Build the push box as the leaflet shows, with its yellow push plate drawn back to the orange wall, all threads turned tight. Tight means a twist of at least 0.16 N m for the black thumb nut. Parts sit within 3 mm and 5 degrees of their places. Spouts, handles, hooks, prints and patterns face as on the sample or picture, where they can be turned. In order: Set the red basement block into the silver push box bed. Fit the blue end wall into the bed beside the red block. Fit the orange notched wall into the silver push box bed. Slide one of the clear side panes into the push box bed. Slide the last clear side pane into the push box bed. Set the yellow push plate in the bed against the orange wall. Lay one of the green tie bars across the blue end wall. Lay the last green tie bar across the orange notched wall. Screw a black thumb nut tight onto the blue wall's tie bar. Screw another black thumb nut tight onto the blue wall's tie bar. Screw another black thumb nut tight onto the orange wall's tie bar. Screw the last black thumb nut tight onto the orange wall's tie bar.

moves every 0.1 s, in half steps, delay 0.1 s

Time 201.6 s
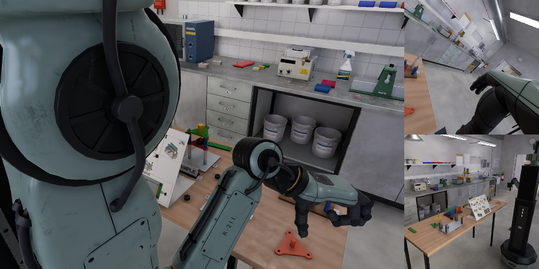C530 R578611350531595494594470512100t520497649i530616650m508616650r487548580e488618293

B536501531
B542501534
R500500502 B547502539
B551502544
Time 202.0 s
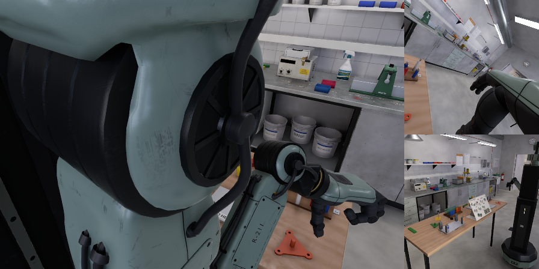C530 R588612353531595497593470522100t520497649i530616650m508616650r487548580e505618287

B555502545
B558503548
B561503551
B562503550
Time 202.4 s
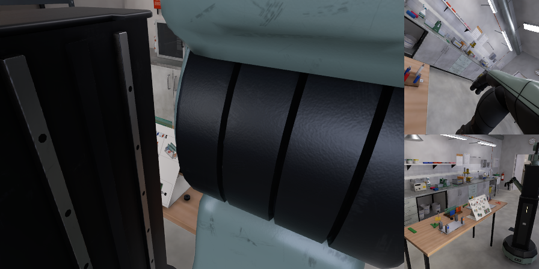C530 R600611358531595502589470534100t520497649i530616650m508616650r487548580e524618283

B562503550
B560503551
B559503549
B556503546
